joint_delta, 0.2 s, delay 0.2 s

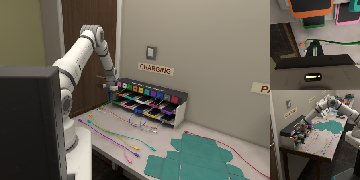R joints 25 52 83 -1 46 26, 629 -265 78, -1 -1 -100, -77 -63 1, 11. Torso joints 594. Base. Camera -480 -135 537, 91 -26 -31, -25 -97 7

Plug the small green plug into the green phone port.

R510547445501508481489 B500500500
